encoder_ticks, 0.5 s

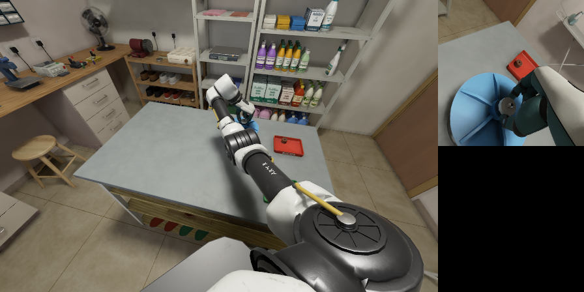R joints 62 18 37 -28 -106 99, 542 -515 969, 0 -1 -100, -52 -86 1, 14, tips 14 26 124, 15 65 125, 7 45 63, -10 43 55, -22 42 51. Torso joints 358. Base. Head -33 45. Camera 75 -48 1460, 57 -38 -73, -54 -84 2
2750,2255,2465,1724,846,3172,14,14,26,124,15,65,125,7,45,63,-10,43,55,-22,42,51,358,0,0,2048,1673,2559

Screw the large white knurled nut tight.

2617,2282,2713,1777,891,2914,21,13,21,124,15,71,126,7,45,63,-10,42,55,-22,42,50,358,0,0,2048,1673,2559
